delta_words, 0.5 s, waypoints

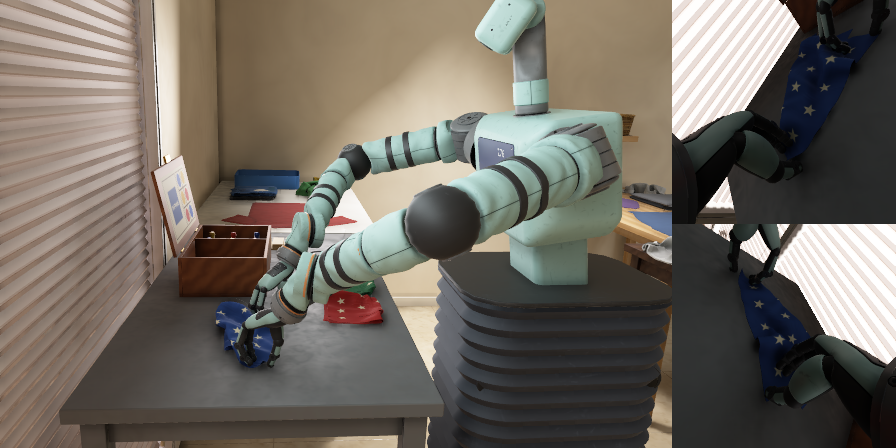R -126 464 1064, -3 100 -2, -79 -3 -61, 26, tips 13 20 104, 18 59 105, 3 59 105. L -120 463 867, -3 100 2, 95 4 -30, 22, tips 13 -22 104, 18 -57 106, 3 -57 106. Base. Camera 478, 1 24 97, 100 -3 0

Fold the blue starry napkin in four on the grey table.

R down 4 tipaway 0 open 1t500499501i500500500m500500500 L down 4t500500500i500499500m500500500 B500500500
